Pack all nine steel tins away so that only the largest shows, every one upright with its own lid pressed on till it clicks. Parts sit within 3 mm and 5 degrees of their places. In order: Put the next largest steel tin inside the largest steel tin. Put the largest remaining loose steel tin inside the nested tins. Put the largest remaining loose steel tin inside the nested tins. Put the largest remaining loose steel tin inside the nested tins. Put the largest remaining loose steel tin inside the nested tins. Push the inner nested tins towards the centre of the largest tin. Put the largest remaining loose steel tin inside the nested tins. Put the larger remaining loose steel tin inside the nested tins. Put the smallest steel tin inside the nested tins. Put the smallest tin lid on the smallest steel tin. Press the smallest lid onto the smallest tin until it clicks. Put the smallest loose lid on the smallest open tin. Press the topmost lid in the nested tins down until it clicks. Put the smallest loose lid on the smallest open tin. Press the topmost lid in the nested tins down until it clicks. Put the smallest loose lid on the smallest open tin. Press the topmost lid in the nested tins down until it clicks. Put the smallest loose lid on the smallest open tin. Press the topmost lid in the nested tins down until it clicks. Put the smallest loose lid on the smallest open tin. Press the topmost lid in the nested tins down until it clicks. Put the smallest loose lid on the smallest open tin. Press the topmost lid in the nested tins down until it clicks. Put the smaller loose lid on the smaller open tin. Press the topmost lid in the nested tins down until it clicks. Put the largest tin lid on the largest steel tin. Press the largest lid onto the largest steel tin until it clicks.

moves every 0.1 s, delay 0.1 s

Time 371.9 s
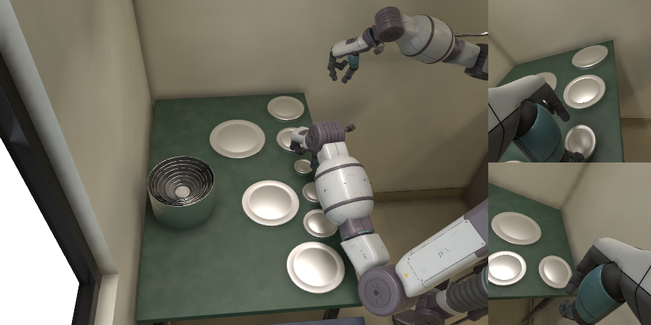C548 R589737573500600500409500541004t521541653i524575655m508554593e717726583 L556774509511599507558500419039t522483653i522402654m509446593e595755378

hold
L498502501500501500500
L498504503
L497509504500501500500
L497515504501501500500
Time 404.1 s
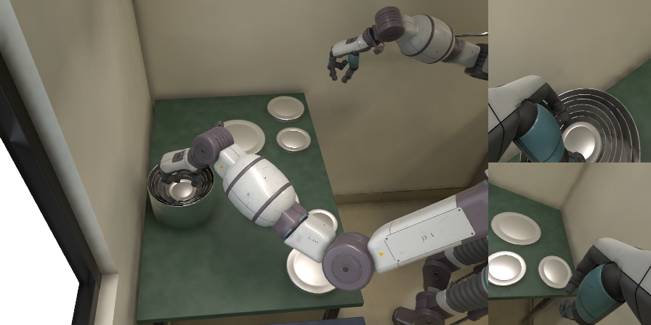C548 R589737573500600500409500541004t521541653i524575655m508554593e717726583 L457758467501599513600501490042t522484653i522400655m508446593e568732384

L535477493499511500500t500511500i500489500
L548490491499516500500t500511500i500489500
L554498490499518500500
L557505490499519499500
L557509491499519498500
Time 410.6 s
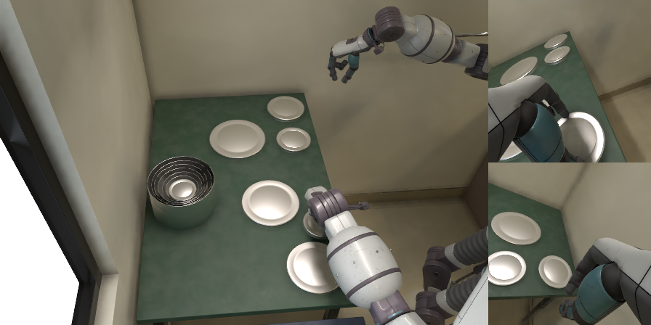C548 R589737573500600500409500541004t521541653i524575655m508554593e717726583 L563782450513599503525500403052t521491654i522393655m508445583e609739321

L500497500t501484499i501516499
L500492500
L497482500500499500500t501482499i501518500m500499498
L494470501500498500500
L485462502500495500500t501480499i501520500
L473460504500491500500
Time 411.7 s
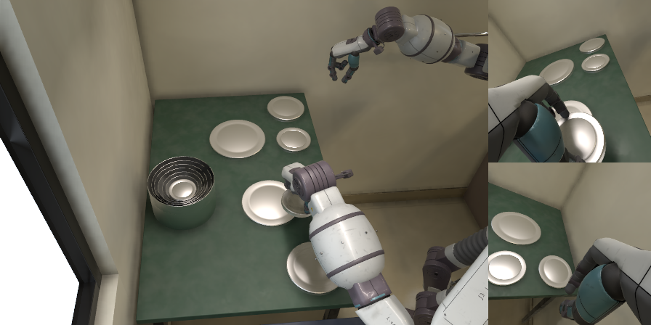C548 R589737573500600500409500542004t521541653i524575655m508554593e717726583 L542758453512599506547500412052t521490654i522393656m508444580e596736329

L445486509500482500500t501477498m500500499
L445486509500482501500
L444486509500482501500
L444486509500482501500
L445486509499481501500
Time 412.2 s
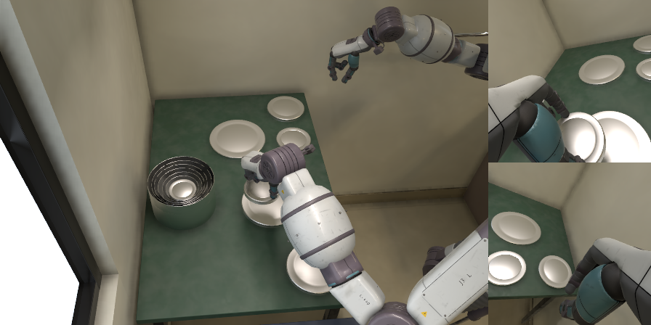C548 R589737573500600500409500542004t521541653i524575655m508554593e717726583 L514750458510599510573499431052t521490654i522393656m509444579e585737344

L445486510499481502500
L445486510499482502500
L445487510500482501500
L444487509500481501500
L444490509500481501500
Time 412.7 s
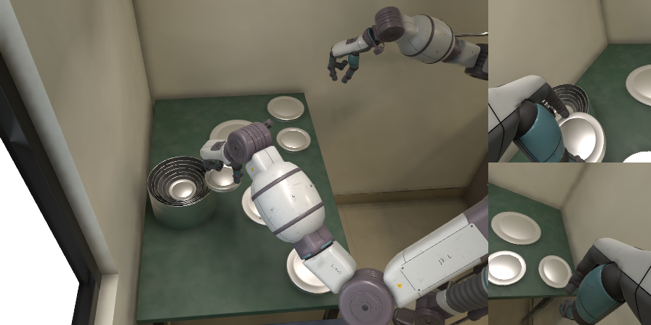C548 R589737573500600500409500542004t521541653i524575655m508554593e717726583 L485743462507599512591499458052t521490654i522393656m509444579e573733363

L444495510499481502500
L449504509499483502500
L459514508499486502500
L473520505500491501500
L487520502
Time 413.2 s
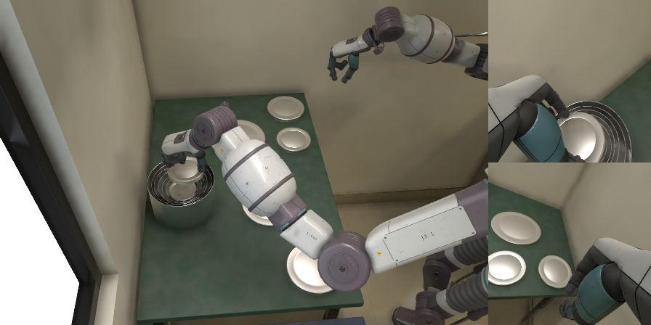C548 R589737573500600500409500542004t521541653i524575655m508554593e717726583 L459742466503599513599499487052t521490654i522393656m509444579e564726382

L496513500500499502500
L500506499499499502500
hold
hold
hold
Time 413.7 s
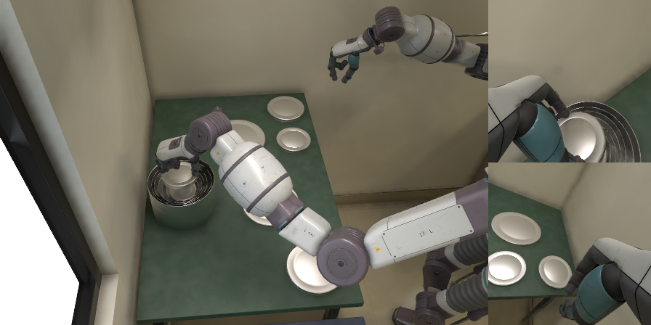C548 R589737572500600500409500541004t521541653i524575655m508554593e717726583 L456747467501599513600500491052t521490654i522393656m509444579e564726384

hold
L500505500
L500510501
L500519502
L500523501
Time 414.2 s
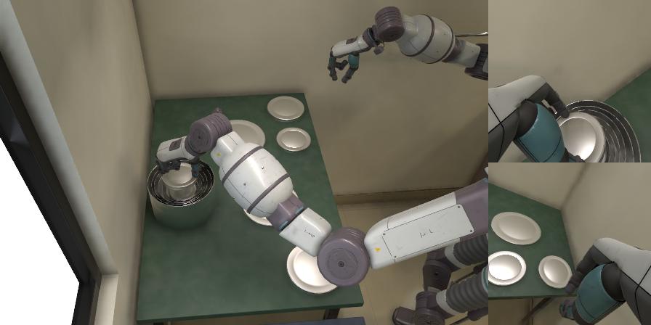C548 R589737573500600500409500541004t521541653i524575655m508554593e717726583 L456750467501599513600500491052t521490654i522393656m509444579e565727384

L500522500
L500514500
L500507501
hold
hold
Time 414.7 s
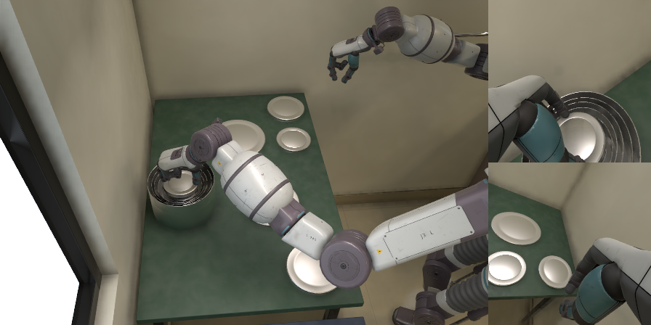C548 R589737573500600500409500541004t521541653i524575655m508554593e717726583 L456758467501599513600500491052t521490654i522393656m509444579e567730385

hold
L501500500502500500500
L501501501
L501503502499500500500
L500503503495500500500
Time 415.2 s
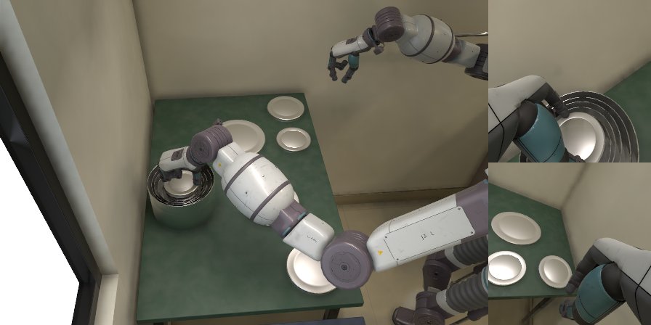C548 R589737573500600500409500541004t521541653i524575655m508554593e717726583 L456759468501599514600500491052t521490654i522393656m509444579e567731384

L500504503495500500500
L500505501
L500504499e499500496
L500501497e499499495
L500500497
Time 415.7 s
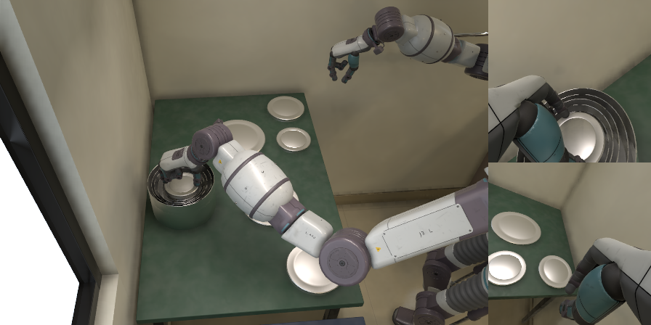C548 R589737573500600500409500541004t521541653i524575655m508554593e717726583 L456761468501600509600500491052t521490654i522393656m509444579e566730386

L500501498501500500500
L500503497504500500500
L499504496508500499500
L499503495509500499500
L500504497507500499500
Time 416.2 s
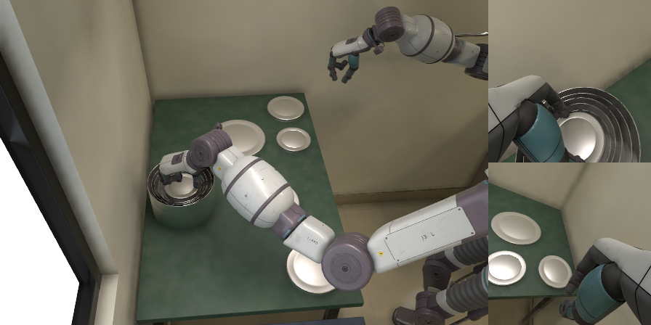C548 R589737573500600500409500541004t521541653i524575655m508554593e717726583 L456762467502599516600500491052t521490654i522393656m509444579e568731383

L500503499504500500500
L500502501
hold
L500500501
hold
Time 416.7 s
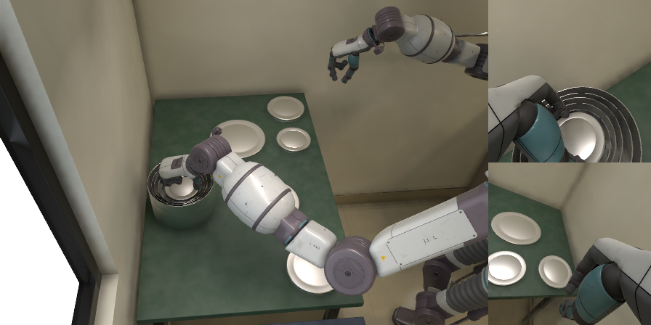C548 R589737573500600500409500541004t521541653i524575655m508554593e717726583 L456763467502598521600500491052t521490654i522393656m509444579e569733382

hold
L500499500t501480499i501520499m500500501
Lt501490500i500510500m500501506
L500498500t500502499i499499499m500500507
L500498500t500506499i499495499m500502510
L500497500t500506499m500500509
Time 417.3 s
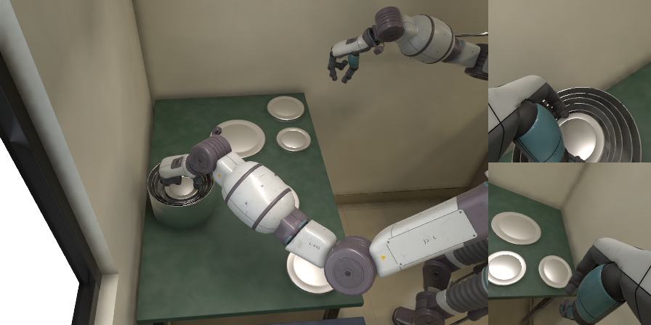C548 R589737573500600500409500541004t521541653i524575655m508554593e717726583 L456762467502598521600500491052t521491654i522393655m509445585e569733382

L500497500m500500506
L500497500t500501500
L500497500
hold
hold
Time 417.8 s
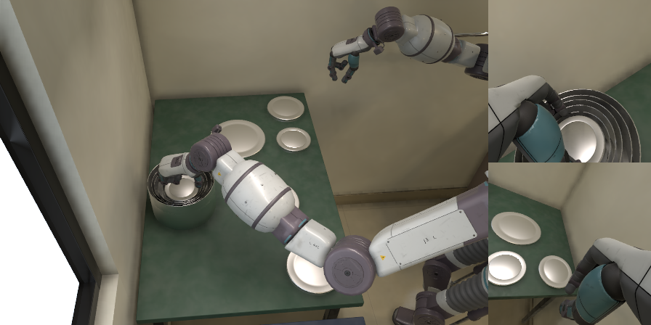C548 R589737573500600500409500541004t521541653i524575655m508554593e717726583 L456761467502598521600500491059t521496653i521388655m508446593e569732382

hold
L501501500498500500500t500497500i500501500
L501502500495500501500t500494500i500504500
L501503501494500502500
L501503501495500502500t500496500i500504500
L501502501497500501500t500499500i500501500
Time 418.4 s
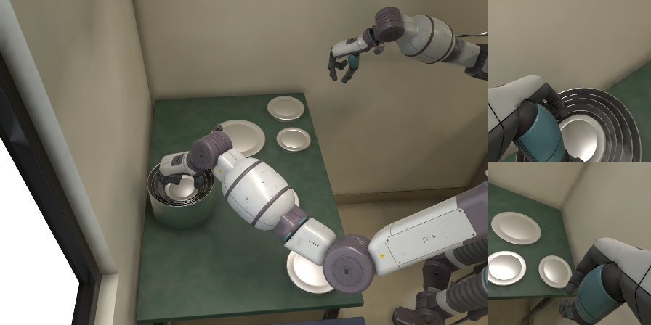C548 R589737573500600500409500541004t521541653i524575655m508554593e717726583 L456762467501599516600501491053t521491653i521391655m508446593e568732383

Lt501491500i501509500m500500498
L500500500t500499500i500501500m500500501
Lt500497500i500503500m500500501
Lt500503500i500498500m500500501
L500504500i500499500
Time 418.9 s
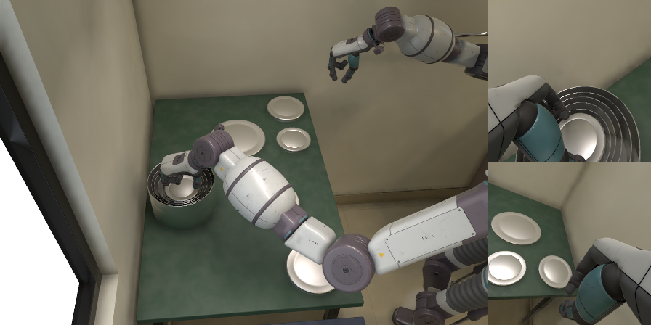C548 R589737573500600500409500541004t521541653i524575655m508554593e717726583 L456762467500599514600501491046t522487653i522396655m508446593e568732383

L500509500
L500513500
L500513500
L500520499
L500527499
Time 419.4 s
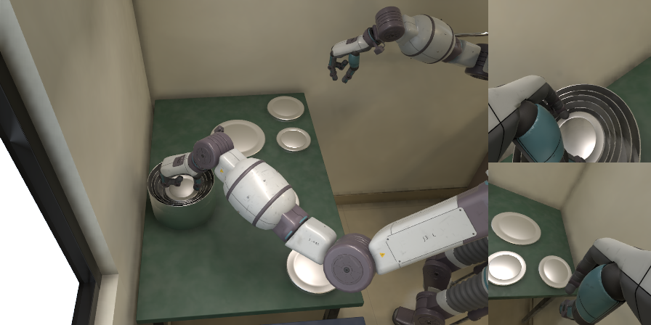C548 R589737573500600500409500541004t521541653i524575655m508554593e717726583 L456764467500599514600501491048t522489653i522395655m508446593e569732383

L500528499
L500526500499500500500t499500501
L500519500
L500510500t498501501
L500501500t498502501
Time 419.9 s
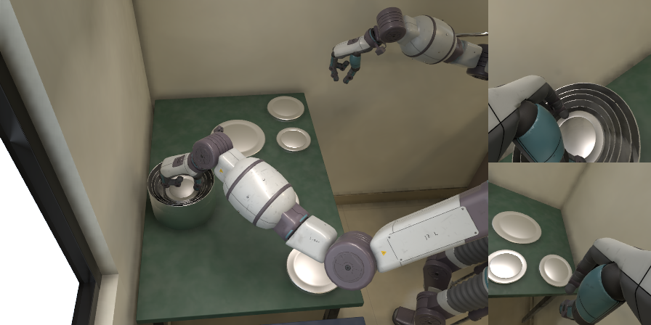C548 R590738572500600500409500541004t521541653i524575655m508554593e717726583 L456764467501599513600500491048t522488653i521394655m508446593e568732384

L499493501
L500492501t498503500
hold
L501497500t500500499
hold
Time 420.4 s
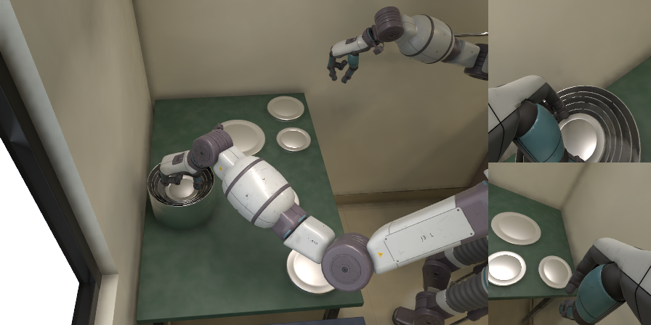C548 R588737573500600500409500541004t521541653i524575655m508554593e717726583 L456762467501599513600501491050t521490654i522395655m508446593e568732384

Rt500499500i500501500 L499500500t501503500i500497500
Rt500495500i499505500 L499494500t501507500i500493500
R499502500t500492500i499508500 L500486500t501510500i500490500e495494497
R499503500t500490500i499510500 L503474502500501500500t500510500i500490500
R498504499t500489500i499511500 L509468505500502500500t500509500i500491500
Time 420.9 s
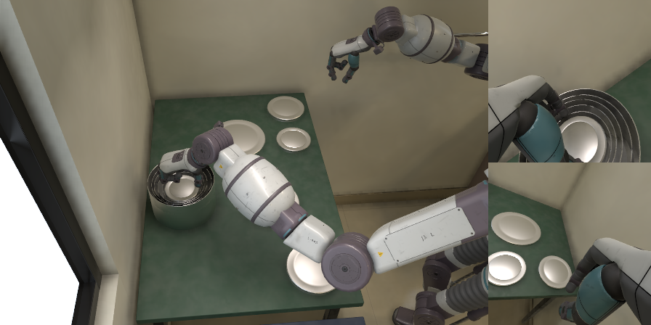C548 R588737573500600500409500541010t521536653i523580655m508554593e717726583 L456759467500599513600501491059t522496653i521388655m508446593e567731383

R493507496499500501500t500489500i498511500 L520472516500506500500i500495500
R488511494t500489500i498511500 L531483526499509499500
R484515492498500501500t500489500i499511500 L540496534499512499500
R482515491498501501500t500488500i500511500 L543503536499513499500
R482515490498501501500t500488500i500511500 L544509536500513499500
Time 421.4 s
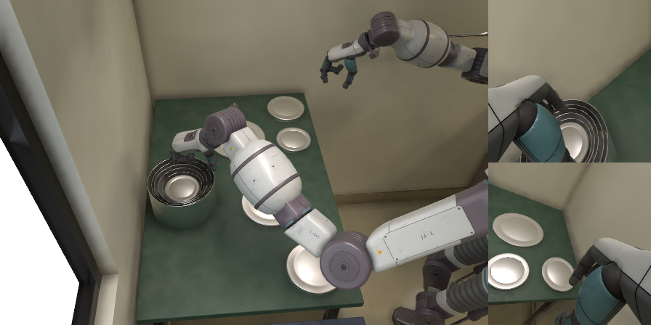C548 R584741570499600498409500542035t521520653i521597655m508554593e713730581 L468747477501599513598501479072t521505653i521379655m508446593e567730384

R482515490498500501500t500489500i500511500 L544510537500513499500e509510506
R482515491498500501500t500489500i500511500 L544511537500513499500e509509506
R482515491498501501500t500489500i500510499 L544512536500513499500
R483516491498501502500t500490500i500509499 L544513536501513499500
R483515490498500502500 L544512537501513499500
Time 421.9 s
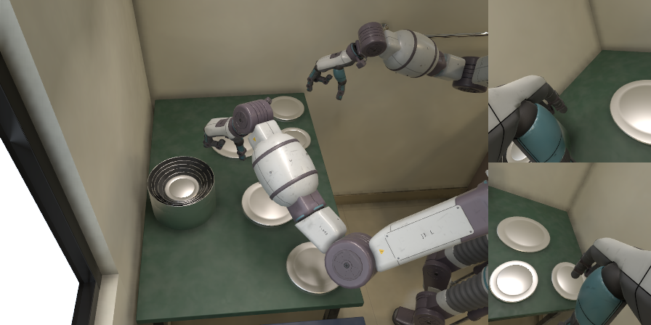C548 R575749565498600494409501543063t521501654i521615655m508554593e705736576 L490752495505599511591501458072t521505653i521379655m508446593e572736387

R483515490498500501500 L544512536500513499500
R483515490498501501500 L544511537500513499500
R482515491498501501500 L543512537501513499500
R482515491498501502500 L543512536501513499500
R482515491 L544513536501513499500e507506515
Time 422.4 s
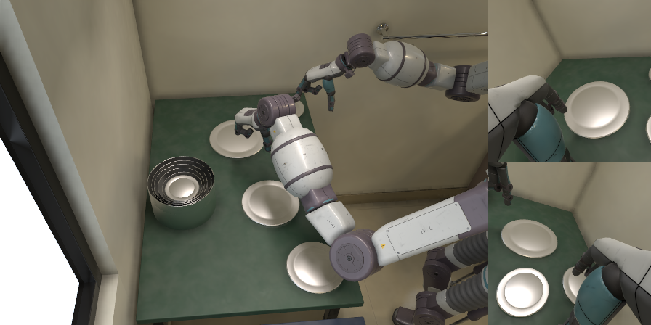C548 R566756560496599490410501543072t521495653i521620654m508554593e699741571 L513758514508599510578500438072t521505653i521379655m508446593e577741395

R484518491498500501500 L544514536501513498500
R483521491498500501500 L543517535501512498500
R484524491498500501500 L539521533501511499500
R488529493499501501500 L531527526501509499500
R492531496499501501500 L520529517501506499500
